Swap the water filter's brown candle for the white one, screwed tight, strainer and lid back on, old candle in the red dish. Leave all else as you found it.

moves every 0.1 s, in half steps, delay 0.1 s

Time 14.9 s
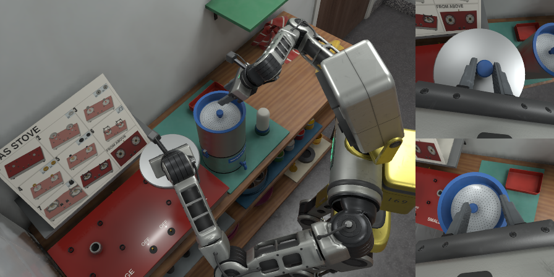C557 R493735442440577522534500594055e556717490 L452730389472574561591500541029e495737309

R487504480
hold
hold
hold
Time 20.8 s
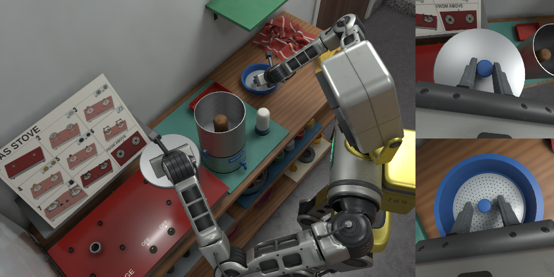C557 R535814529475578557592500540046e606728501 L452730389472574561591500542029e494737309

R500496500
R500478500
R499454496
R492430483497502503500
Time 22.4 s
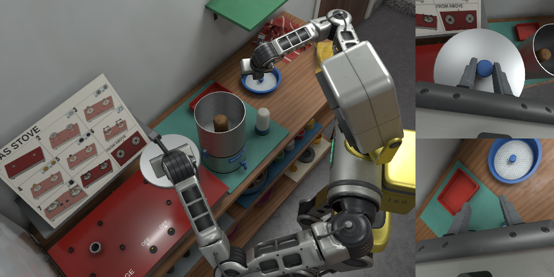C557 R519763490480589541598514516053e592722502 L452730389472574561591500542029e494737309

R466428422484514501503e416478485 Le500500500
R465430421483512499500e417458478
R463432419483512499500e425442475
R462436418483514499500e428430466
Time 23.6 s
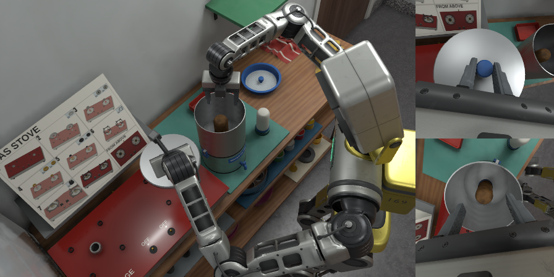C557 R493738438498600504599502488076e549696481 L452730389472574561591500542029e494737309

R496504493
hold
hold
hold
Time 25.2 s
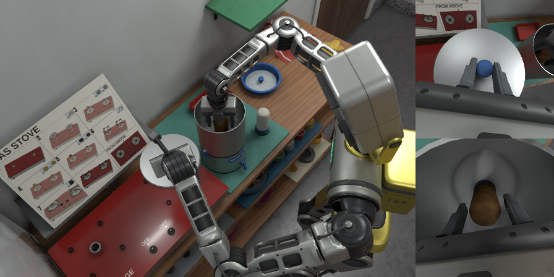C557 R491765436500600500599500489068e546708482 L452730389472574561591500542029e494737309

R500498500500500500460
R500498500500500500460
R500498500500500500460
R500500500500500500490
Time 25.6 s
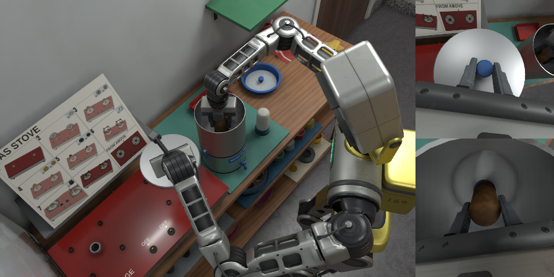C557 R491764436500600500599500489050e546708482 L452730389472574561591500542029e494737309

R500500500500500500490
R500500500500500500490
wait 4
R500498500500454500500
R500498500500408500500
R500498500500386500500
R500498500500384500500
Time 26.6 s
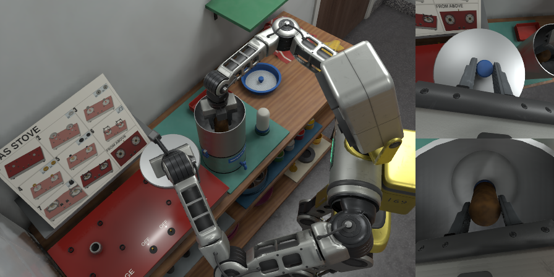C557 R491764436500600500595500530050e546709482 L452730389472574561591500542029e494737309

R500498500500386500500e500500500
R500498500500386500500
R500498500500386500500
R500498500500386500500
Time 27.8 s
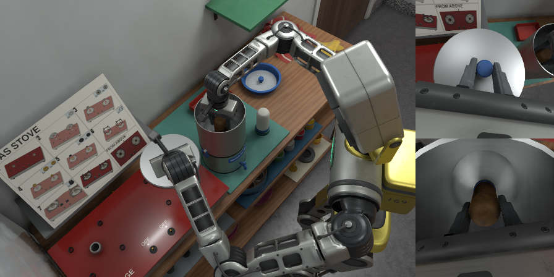C557 R491764436500600500405500533050e546712482 L452730389472574561591500542029e494737309

R499498501500386500500
R499498501500386500500e499498499
R499498501500388500500
R500498500500386500500
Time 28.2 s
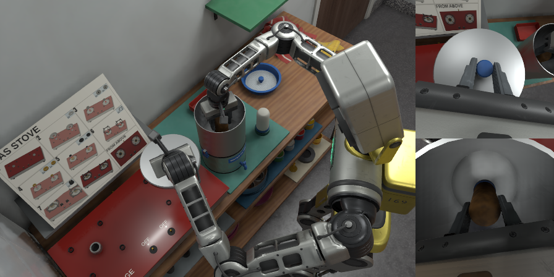C557 R491764436500600500412500452050e546713482 L452730389472574561591500542029e494737309

R500498500500386500500
R500498500500386500500
R500498500500386500500
R500498500500394500500
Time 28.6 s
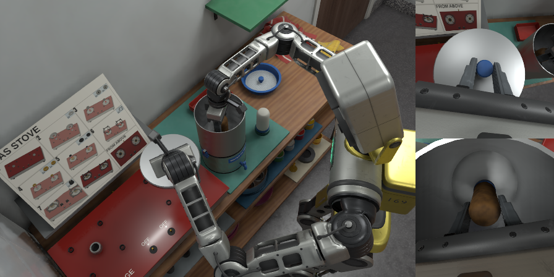C557 R491764436500600500476500403050e546714482 L452730389472574561591500542029e494737309

R500498500500432500500
hold
hold
hold
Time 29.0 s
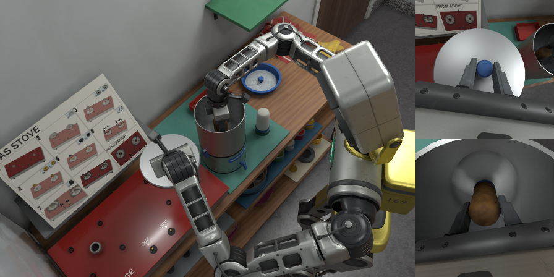C557 R491764436500600500516500401050e546715482 L452730389472574561591500542029e494737309

R500500500500500500510
hold
hold
hold
R500500500501524499500
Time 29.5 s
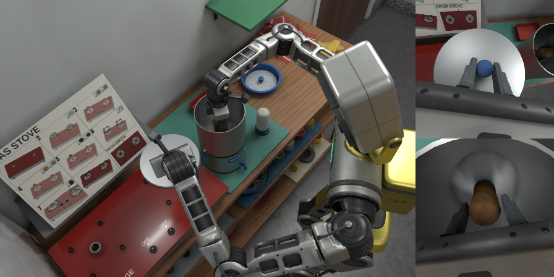C557 R491764436500600499516500401060e546715482 L452730389472574561591500542029e494737309

R500500500501568499500e497492497
R500500500500600500500
R501500499500612500500
R501500499500614500500
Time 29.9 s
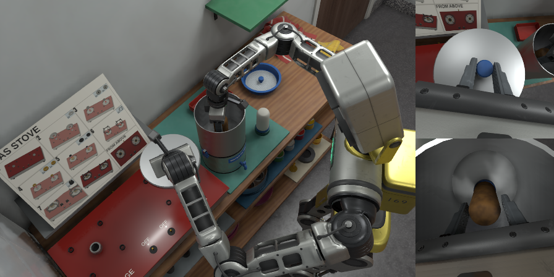C557 R491764436500600500475500403060e546714482 L452730389472574561591500542029e495737309

R500500500500614500500
R500500500500614500500e504488502
R500500500500614500500
R500498500500612500500
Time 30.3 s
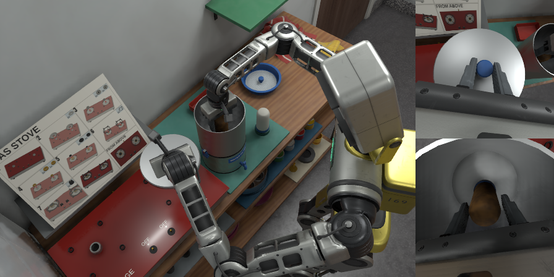C557 R491764436500600500411500454060e546713482 L452730389472574561591500542029e494737309

R500498500500612500500
R500500500500614500500
R500500500501614501500
R500500500500614500500
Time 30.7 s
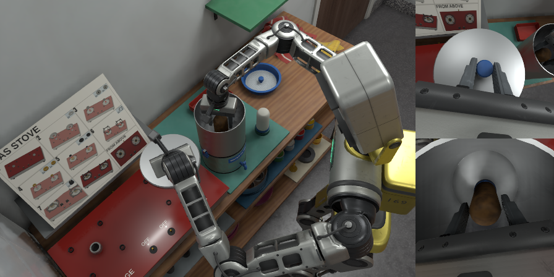C557 R491764436500600500406500534060e546712482 L452730389472574561591500542029e494737309

R500500500500614500500
R500500500500614500500
R500500500500612500500e499492499
R500500500500612500500
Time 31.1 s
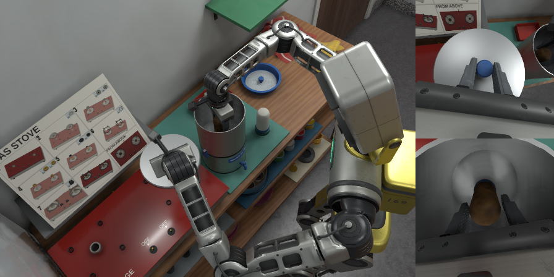C557 R491764436500600500462500592060e546711482 L452730389472574561591500542029e494737309

R500500500500614500500
R500500500500614500500
R500500500500612500500e501490499
R500500500500612500500
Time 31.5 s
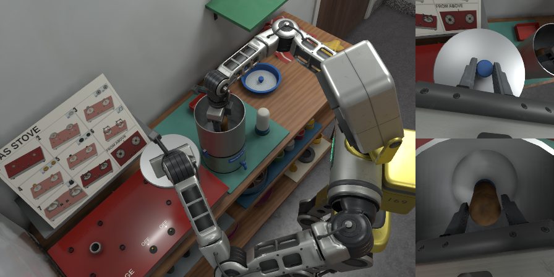C557 R491764436500600500542500591060e546710482 L452730389472574561591500542029e495737309

R500500500500614500500
R500500500500614500500
R500500500500614500500
R500500500500614500500
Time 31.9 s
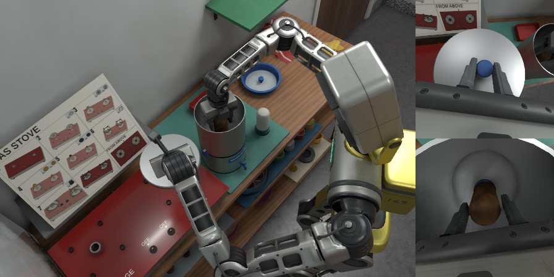C557 R491764436500600500595500531060e547709482 L452730389472574561591500542029e494737309

R500500500500614500500e501486499
R500500500500588500500
R501498499500544500500
hold
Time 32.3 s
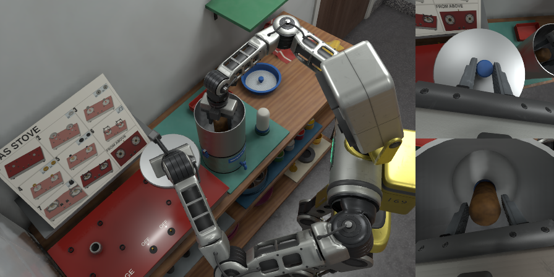C557 R491764436500600500590500456060e547706482 L452730389472574561591500542029e494737309

R500500500
R501500501500500500460
R501500501500500500460
R500500500500500500490
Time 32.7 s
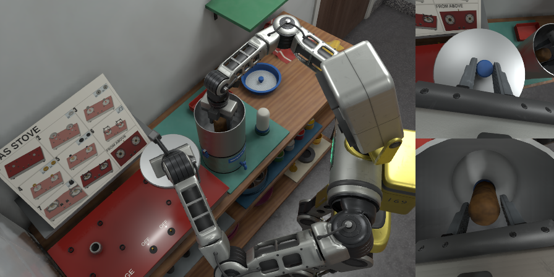C557 R491764436500600500587500451049e547706482 L452730389472574561591500542029e494737309

R500500500500498500490
R500500500500474500490
R500500500500430500500
R500500500500400500500
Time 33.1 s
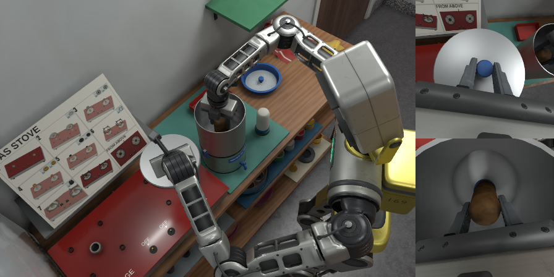C557 R491764436500600500593500464050e547707482 L452730389472574561591500542029e494737309

R500500500500388500500
R500500500500386500500
R500500500500386500500
R500500500500386500500
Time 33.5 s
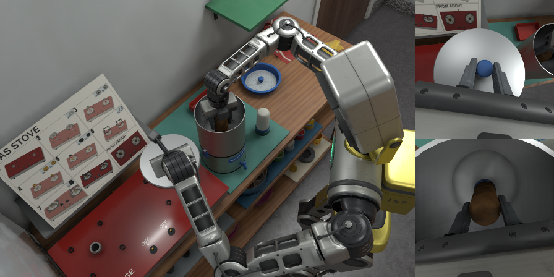C557 R491764436500600500590500543050e547709482 L452730389472574561591500542029e494737309

R500500500500386500500
R500500500500386500500e499500499
R500500500500386500500
R500500500500386500500
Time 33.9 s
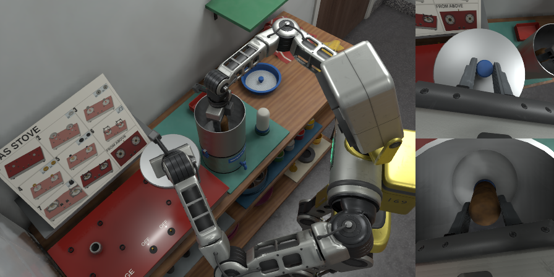C557 R491764436500600500529500596050e546710482 L452730389472574561591500542029e494737309

R500500500500386500500
R500500500500386500500
R500500500500386500500
R500500500500386500500
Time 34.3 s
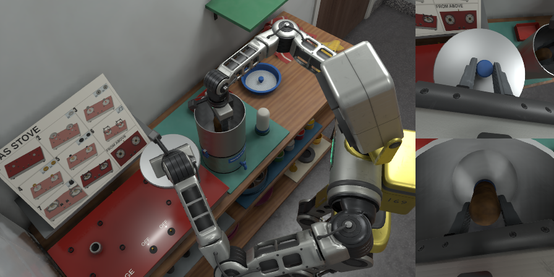C557 R491763436500600500449500586050e546711482 L452730389472574561591500542029e494737309

R500500500500386500500e500498500
R499500499500386500500
R499500499500386500500
R500500500500386500500
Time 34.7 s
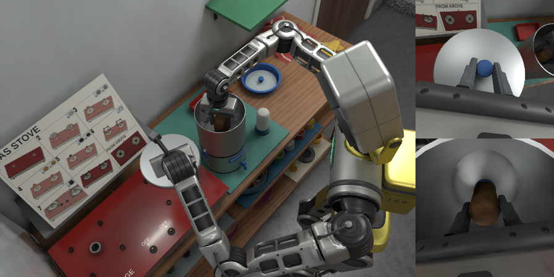C557 R491763436500600500402500520050e546712482 L452730389472574561591500542029e494737309

R500500500500386500500
R500500500500386500500
R500500500500386500500
R500500500500386500500
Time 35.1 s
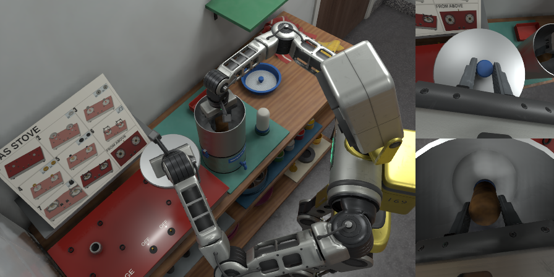C557 R491763436500600500419500441050e546713482 L452730389472574561591500542029e494737309

R500500500500386500500
R500500500500412500500e499496499
R500500500500456500500
hold
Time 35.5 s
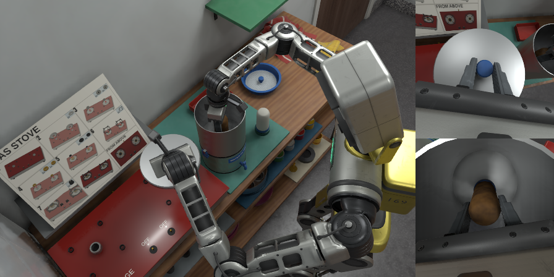C557 R491763436500600500475500403050e546714482 L452730389472574561591500542029e494737309

R500500500500498500500
hold
hold
R500500500500500500510
hold
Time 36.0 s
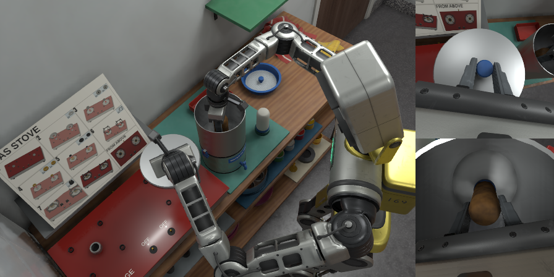C557 R491763436500600500478500403050e546713482 L452730389472574561591500542029e494737309

hold
hold
R500500500500526500500
R500500500500570500500
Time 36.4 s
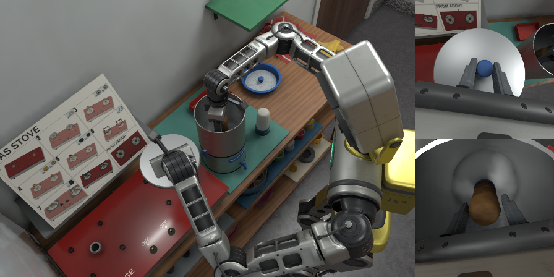C557 R491763436500600500476500403060e546713482 L452730389472574561591500542029e494737309

R500500500500602500500
R500500500500612500500
R500500500500614500500
R500500500499614501500
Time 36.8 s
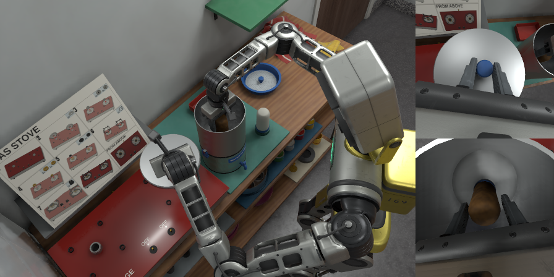C557 R491763436500600500418500443060e546713482 L452730389472574561591500542029e494737309

R501500499499614501500e504488502
R500500500500614500500
R500498500500614500500
R500498500500614500500
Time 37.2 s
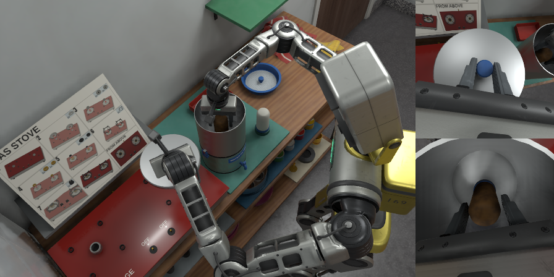C557 R491763436500600500403500523060e546712482 L452730389472574561591500542029e494737309

R501500501500614500500
R500500500500614500500
R500500500500614500500
R500500500500612500500
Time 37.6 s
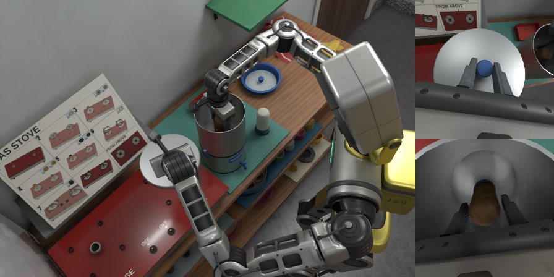C557 R491763436500600500451500587060e546711482 L452730389472574561591500542029e494737309

R500500500500614500500
R500500500500614500500
R500500500500614500500e499490499
R500500500500614500500
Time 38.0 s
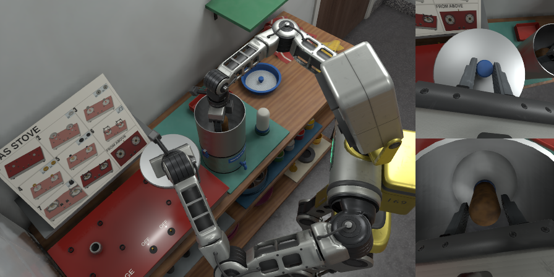C557 R491763436500600500532500595060e546710482 L452730389472574561591500542029e494737309

R501500499500614500500
R501502499500614500500
R500500500500614500500e501490499
R500500500500614500500
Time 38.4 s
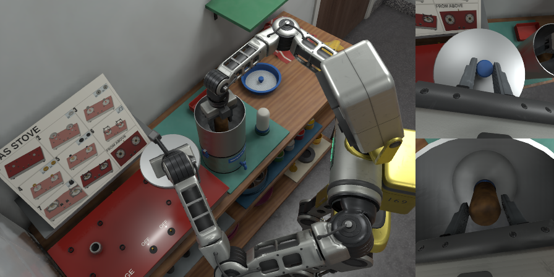C557 R491763436500600500591500540060e546709482 L452730389472574561591500542029e495737309

R500498500500614500500
R500498500500614500500
R500500500500588500500
R500500500500544500500
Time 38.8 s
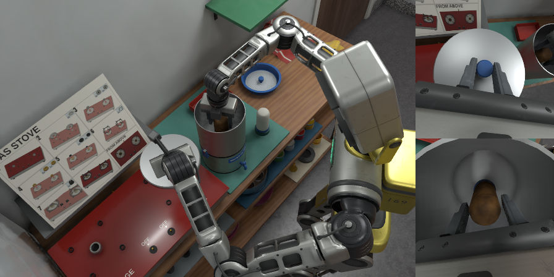C557 R491763436500600500592500461060e547707482 L452730389472574561591500542029e494737309

hold
R500500500
R500500500500500500460
R500500500500500500460
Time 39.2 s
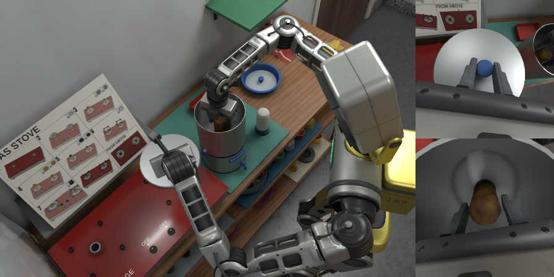C557 R491763436500600500587500451059e547707482 L452730389472574561591500542029e494737309

R500500500500500500460
R500500500500500500490
R500500500500474500490
R500500500500430500490
R500500500500398500500
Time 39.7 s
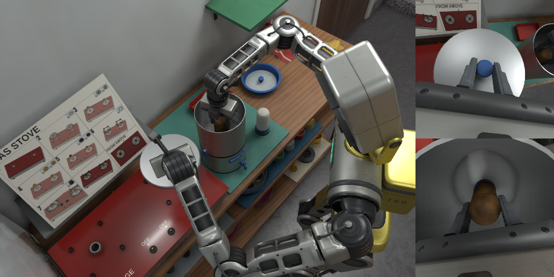C557 R491763436500600500590500457050e547707482 L452730389472574561591500542029e494737309

R500500500500388500500e500500500
R500500500500386500500
R500500500500386500500
R500500500500386500500
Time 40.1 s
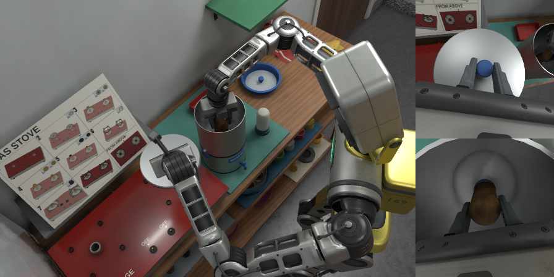C557 R491763436500600500594500533050e547708482 L452730389472574561591500542029e494737309

R500500500500386500500
R500500500500386500500
R500500500500386500500
R500500500500386500500
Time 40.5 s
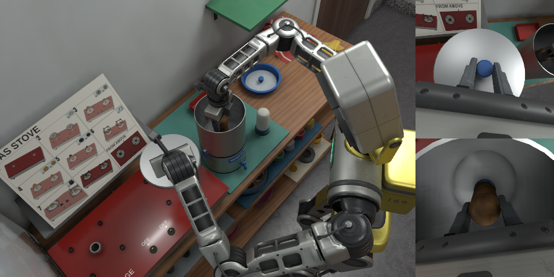C557 R491763436500600500539500592050e546710482 L452730389472574561591500542029e494737309

R500500500500386500500
R500500500500386500500e499498499
R500500500500386500500
R500500500500386500500
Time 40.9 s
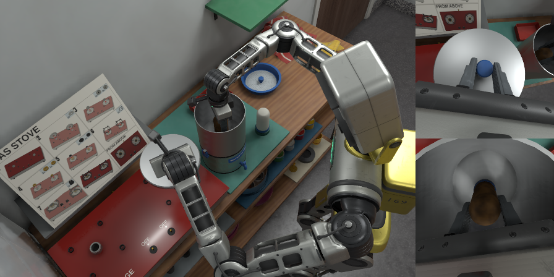C557 R491763436500600500458500591050e546711482 L452730389472574561591500542029e494737309

R500500500500386500500
R500500500500386500500
R500500500500386500500
R500500500500386500500
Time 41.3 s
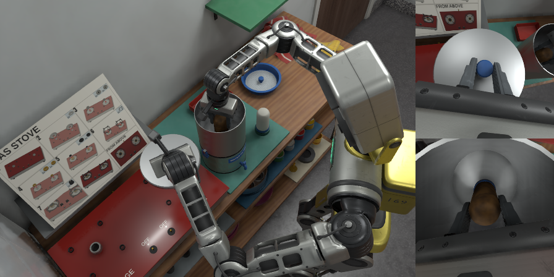C557 R491763436500600500405500530050e546712482 L452730389472574561591500542029e494737309

R500500500500386500500
R500500500500386500500e500498500
R500500500500386500500
R500500500500386500500
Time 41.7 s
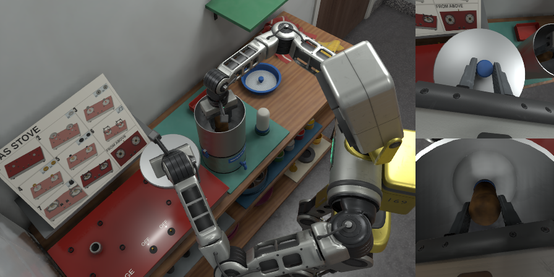C557 R491763436500600500413500450050e546713482 L452730389472574561591500542029e494737309

R500500500500386500500
R500500500500412500500
R500500500500456500500
hold
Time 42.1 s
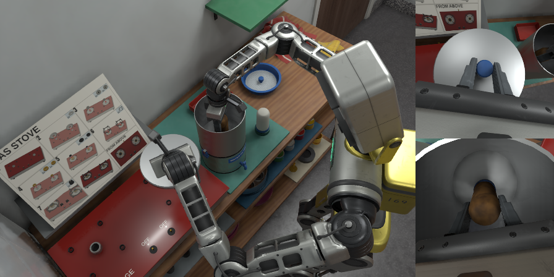C557 R491762436500600500472500404050e546714482 L452730389472574561591500542029e495737309

hold
R500500500500500500510
hold
hold
